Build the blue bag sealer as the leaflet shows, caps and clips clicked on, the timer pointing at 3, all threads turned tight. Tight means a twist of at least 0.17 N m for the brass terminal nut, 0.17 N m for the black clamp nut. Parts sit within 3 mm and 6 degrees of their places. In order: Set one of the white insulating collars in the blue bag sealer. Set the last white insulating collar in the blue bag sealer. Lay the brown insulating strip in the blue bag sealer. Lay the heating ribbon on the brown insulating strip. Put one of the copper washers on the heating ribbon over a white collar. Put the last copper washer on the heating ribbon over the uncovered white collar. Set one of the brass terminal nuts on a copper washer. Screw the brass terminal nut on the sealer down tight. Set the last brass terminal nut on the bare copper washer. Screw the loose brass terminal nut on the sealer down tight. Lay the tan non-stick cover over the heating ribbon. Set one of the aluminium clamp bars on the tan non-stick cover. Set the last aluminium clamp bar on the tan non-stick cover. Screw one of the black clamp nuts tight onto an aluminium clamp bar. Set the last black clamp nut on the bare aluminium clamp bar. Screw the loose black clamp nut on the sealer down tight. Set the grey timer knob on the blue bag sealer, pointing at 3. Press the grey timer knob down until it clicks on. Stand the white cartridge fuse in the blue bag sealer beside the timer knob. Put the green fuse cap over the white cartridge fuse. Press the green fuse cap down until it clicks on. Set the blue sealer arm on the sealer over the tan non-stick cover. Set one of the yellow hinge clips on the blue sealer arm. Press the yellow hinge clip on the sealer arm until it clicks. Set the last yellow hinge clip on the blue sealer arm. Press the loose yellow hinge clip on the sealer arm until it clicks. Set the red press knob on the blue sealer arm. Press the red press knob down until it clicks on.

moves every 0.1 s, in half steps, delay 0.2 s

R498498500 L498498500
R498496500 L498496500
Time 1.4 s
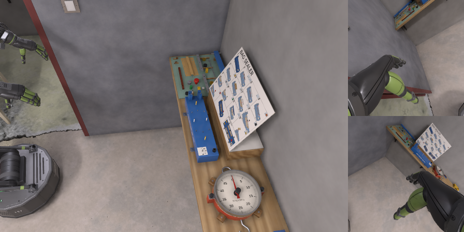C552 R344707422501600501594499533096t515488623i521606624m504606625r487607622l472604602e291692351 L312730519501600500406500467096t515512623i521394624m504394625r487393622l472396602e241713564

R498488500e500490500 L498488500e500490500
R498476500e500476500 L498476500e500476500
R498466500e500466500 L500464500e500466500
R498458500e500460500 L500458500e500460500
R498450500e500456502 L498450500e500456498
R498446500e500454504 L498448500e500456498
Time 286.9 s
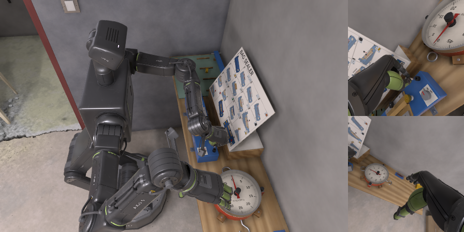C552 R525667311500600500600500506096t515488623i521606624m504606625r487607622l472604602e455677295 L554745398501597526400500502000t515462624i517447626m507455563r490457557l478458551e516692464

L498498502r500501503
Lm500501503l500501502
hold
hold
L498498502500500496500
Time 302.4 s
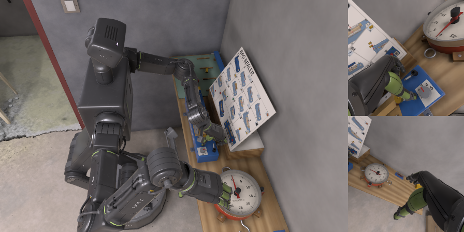C552 R525668311501600500600499506096t515488623i521606624m504606625r487607622l472604602e455676294 L554758406499600498400499504044t514504624i518435606m507455562r490457556l478458551e516709485

L497540510
L497546510
L495548510
L493548510
L502500502500500500500t503486503i500500501m500500501
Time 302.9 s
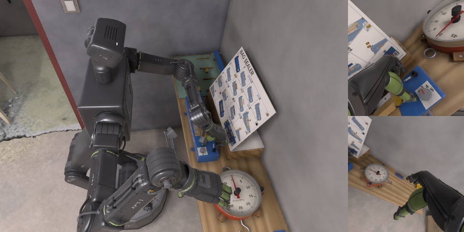C552 R525668311501600500600499506096t515488623i521606624m504606625r487607622l472604602e455676294 L555759406496600498400496505048t513508623i518435606m507455562r490457556l478458551e516710484

Lt503484500i499495504m500501504r500502502l501501502
Lt501488493i498487507m500501508r500501504l501501503
Lt500493490i498483507m500500508r500502509l500501505
Lt499492491i498487505m500500506l500501504
L498496502t500494491i501504495m500500505r500501506l500502506
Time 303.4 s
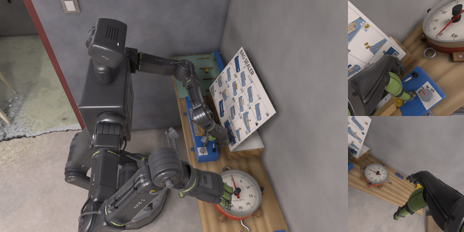C552 R525668311500600500600500506096t515488623i521606624m504606625r487607622l472604602e455676294 L556759406493600499400493504038t515493619i516423613m507456570r490459560l478459554e516710484

L498490502t501488490i501511493
L496486502500500496500t502488493
L492486502500500492500t502490496i501508498
L490488503501500490500t502490499
L490492505501500490500i500505500
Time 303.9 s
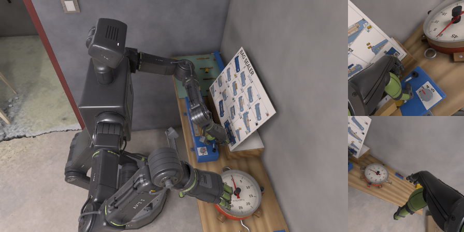C552 R525668311500600500600500506096t515488623i521606624m504606625r487607622l472604602e455676294 L555757406498600499400498505020t516478607i517430607m507456574r490460566l478461560e516709484

L492494504500500492500t500494500i500505501
Lt500501500i500501500
L498498502t500502499i501503499m500500498r500500498l501499499
Lt500499500i500502500m499500500r500501500l501500500
Lt500499500i500501500r500500501
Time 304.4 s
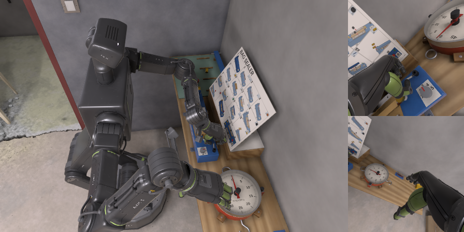C552 R525668311500600500600500506096t515488623i521606624m504606625r487607622l472604602e455676294 L554756406503600499400503505011t517472607i517435608m507456574r490460566l478461560e516709485

Lt500498499i500502499m500501500r499500500l500500499
Lt500500499i500501500m500500501r500499500l500499500
Lt500498499i500503499m500500499r500500499l500500499
Lt501496499i501504499m500500497r500500497l500500497
Lt500500501i500501500m500500501r500500501l500501500
Lt500500501i500498501m500500502r500500501l500500501
L498500502
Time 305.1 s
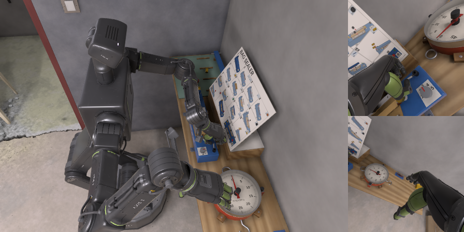C552 R525668311500600500600500506096t515488623i521606624m504606625r487607622l472604602e455676294 L554756406503600499400503505006t517469605i518439607m506457573r490460565l479461558e516709485

L498506502500500502500
L498514502500498504500
L498518502
L500518502500498502500
L500514502
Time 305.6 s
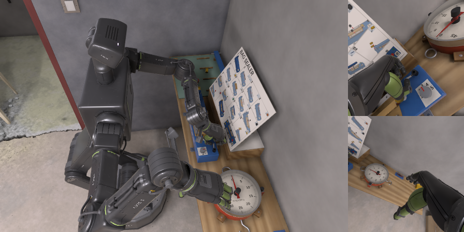C552 R525668311500600500600500506096t515488623i521606624m504606625r487607622l472604602e455676294 L554759406501600499400501504007t517469606i518437608m506457575r490460566l478461559e516711485

L498510502
hold
hold
Lt500498500i500502500
Lt500495500i500505500
hold
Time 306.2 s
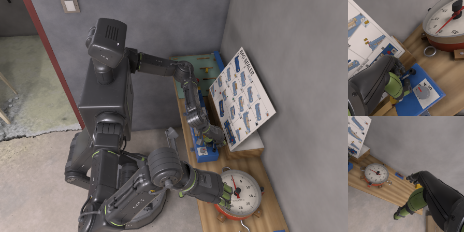C552 R525668311500600500600500506096t515488623i521606624m504606625r487607622l472604602e455676294 L555762406500600499400501503007t517469606i518437607m506457575r490460566l478461559e516712484

Li500504500
Li500504501
Lt500499500i500504501
Lt500504500i500504500
Lt500504500i501505500
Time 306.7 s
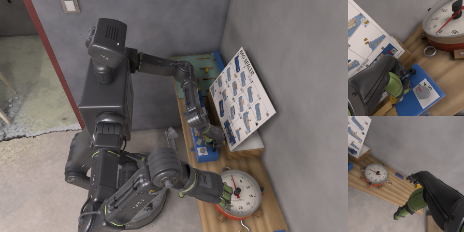C552 R525668311500600500600500506096t515488623i521606624m504606625r487607622l472604602e455676294 L555762406501600499400501503000t517464606i518443608m506457574r490460566l478461559e516712484

Lt500500499i500501499
Lt500495498i500502498m500500498r500500498l501500499
Lm500500497r500500497l501500497
Li500502499m500500497
Lm500500497r500500497l501500497
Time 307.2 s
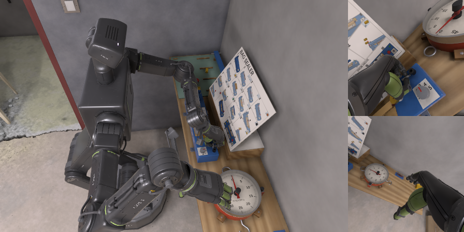C552 R525668311500600500600500506096t515488623i521606624m504606625r487607622l472604602e455676294 L554762406500600499400500503000t517464605i519447606m506457573r490460565l479461559e516712484

Lm500500497r500500497l500500498
Lm500500497l500500498
Lm500500497r500500497l500499498
hold
Lm500500497r500499498l500499498
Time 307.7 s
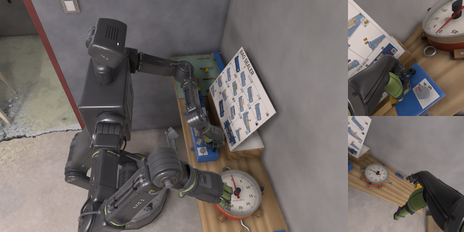C552 R525668311500600500600500506096t515488623i521606624m504606625r487607622l472604602e455676294 L554762406500600499400500503000t518464605i519446607m506457569r490460561l479461555e516712484

L498496502
L498490504
L498484504i500503499m500499498r500499499l500499499
L498480504m500499499e504484500
L498480504r500499499
L498482504t501497499i501503498
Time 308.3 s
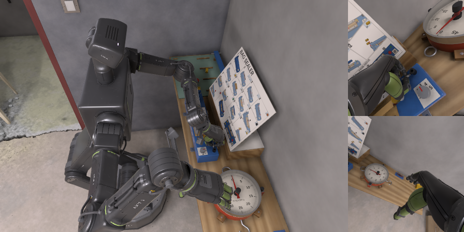C552 R525668311500600500600500506096t515488623i521606624m504606625r487607622l472604602e455676294 L554760407500600499400500503000t517464605i519447607m506456565r490459558l478459552e516710485

L498486504
hold
hold
hold
hold
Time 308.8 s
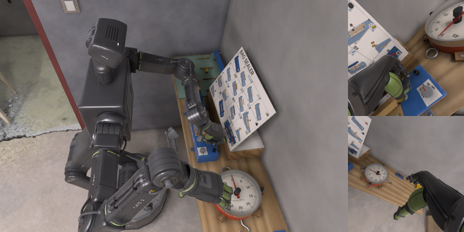C552 R525668311500600500600500506096t515488623i521606624m504606625r487607622l472604602e455676294 L554757407500600499400500503000t518464606i519447607m506456564r490458557l478459552e516709485

hold
L498500500
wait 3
L498486502
L498474504
L497470518
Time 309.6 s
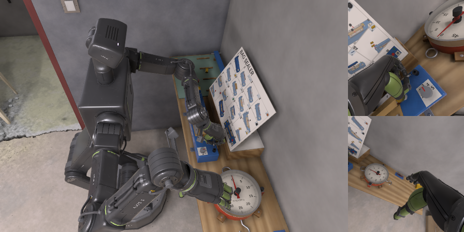C552 R525668311500600500600500506096t515488623i521606624m504606625r487607622l472604602e455676294 L554757407500600499400500503000t518464606i520447607m506456564r490458557l478459552e516709485

L494474538
L489476563500498500500
L483480587e490486576
L480482601500498500500
L480482605500496502500
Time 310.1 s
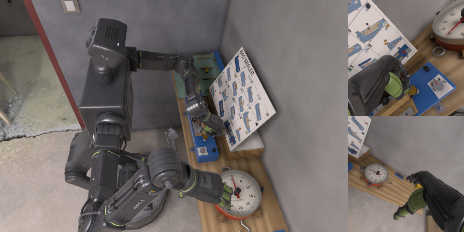C552 R525668311500600500600500506096t515488623i521606624m504606625r487607622l472604602e455676294 L553750417501600499400501502000t518464606i520447607m506456564r490458557l478459552e516707493

L480482605
L480482605500496500500
L480482605e451484589
L482482605502496502500e445480589
L482482605e437484585
